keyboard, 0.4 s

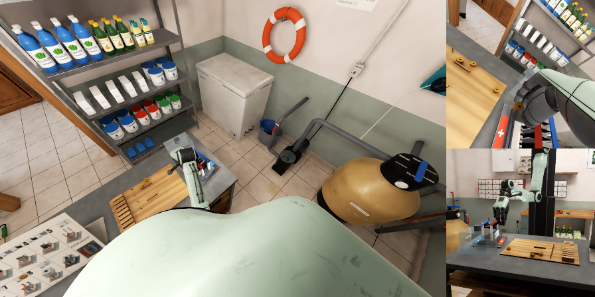R -255 789 441, -1 100 1, -63 -1 78, 16, tips 19 37 149, 31 71 150, 8 73 150, -13 52 68. Base. Camera 940, 0 82 58, 100 0 0

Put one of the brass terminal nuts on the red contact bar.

> d78 r42 s9 q13 x15
